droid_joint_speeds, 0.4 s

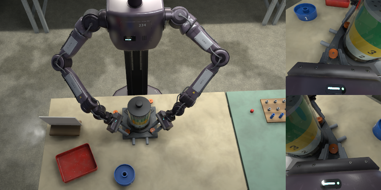R joints 24 43 -56 87 -34 1 -150, 478 -70 53, 28 71 -64, 93 -37 0, 28. L joints 57 48 -106 90 -6 8 -126, 477 78 54, 29 -71 -64, -93 -38 0, 27. Torso joints 809. Base. Camera 1251 -11 1643, -54 2 -84, 4 100 0

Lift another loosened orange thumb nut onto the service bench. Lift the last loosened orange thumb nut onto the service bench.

[0.00, 0.02, 0.01, 0.04, -0.01, -0.01, 0.02, 1.00, 0.02, 0.02, 0.01, 0.04, -0.02, -0.02, 0.01, 1.00, 0.000, 0.000, 0.000, 0.000]
